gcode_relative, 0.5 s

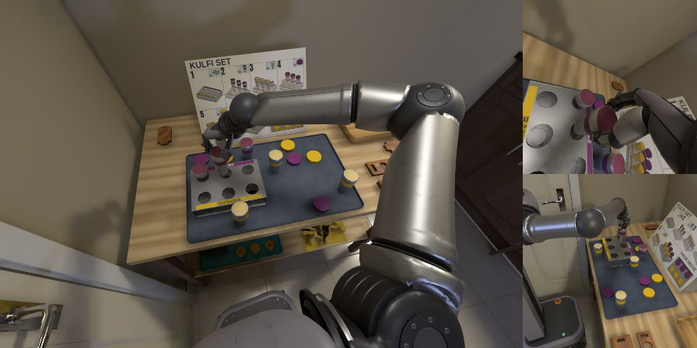R 523 -41 971, 0 1 -100, 76 65 0, 40, tips 13 11 105, 21 63 105, 6 64 105, -8 36 47. Base. Head -19 55. Camera 119 -26 1424, 54 -19 -82, -33 -94 0

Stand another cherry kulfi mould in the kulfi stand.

G91 G1 X5.5 Y-3.7 Z-8.7 A0.1 B-0.2 C0.2 S24.9
